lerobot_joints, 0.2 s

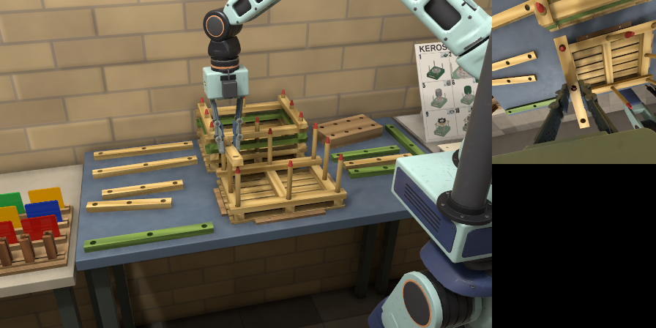R joints -46 45 4 81 1 57 48, 390 437 163, -8 0 -100, 1 -100 0, 23. Torso joints 399. Base. Camera -641 627 726, 84 -19 -51, -22 -97 -1
{"j1.pos": -46.1, "j2.pos": 45.2, "j3.pos": 3.9, "j4.pos": 81.4, "j5.pos": 1.1, "j6.pos": 56.6, "j7.pos": 47.9, "grip.pos": 17, "t1.pos": 399.0, "forward.pos": 0.0, "left.pos": 0.0, "turn_left.pos": 0.0}

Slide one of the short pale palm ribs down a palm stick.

{"j1.pos": -47.2, "j2.pos": 43.9, "j3.pos": 3.4, "j4.pos": 83.4, "j5.pos": 0.3, "j6.pos": 54.8, "j7.pos": 49.0, "grip.pos": 0, "t1.pos": 399.1, "forward.pos": 0.0, "left.pos": 0.0, "turn_left.pos": 0.0}
